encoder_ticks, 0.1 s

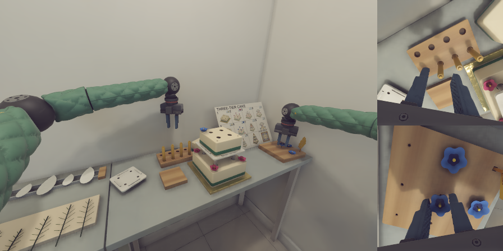R joints 106 46 -112 64 -75 84 -129, 964 -509 59, 0 0 -100, -58 -82 0, 28. L joints 108 35 -95 88 104 -96 42, 855 145 201, 0 0 -100, -19 -98 0, 34. Torso joints 468. Base. Head 4 20. Camera 158 4 467, 93 7 -35, 8 -100 0
3252,2568,768,2776,1190,3007,577,28,3274,2444,972,3044,3230,958,2528,34,468,0,0,2048,2098,2274

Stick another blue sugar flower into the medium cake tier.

3289,2569,771,2792,1197,3042,592,25,3274,2444,972,3045,3230,958,2528,34,467,0,0,2048,2098,2274
